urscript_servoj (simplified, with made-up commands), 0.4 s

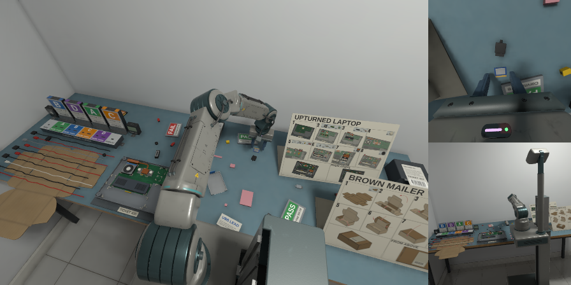R joints 83 74 -41 68 50 55 -40, -96 -621 34, 0 0 -100, 100 -2 0, 44. Torso joints 607. Base. Head -74 49. Camera -56 74 816, 18 -64 -75, -96 -27 0
servoj([1.4484, 1.2872, -0.7191, 1.1906, 0.8728, 0.9654, -0.6971])
rq_move(153)
set_torso([0.607])
set_base([0.000, 0.000, 0.0000])
set_head([-1.2988, 0.8505])

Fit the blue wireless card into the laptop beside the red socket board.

servoj([1.4523, 1.3104, -0.7060, 1.1783, 0.8769, 0.9484, -0.7007])
set_base([0.000, 0.000, 0.0004])
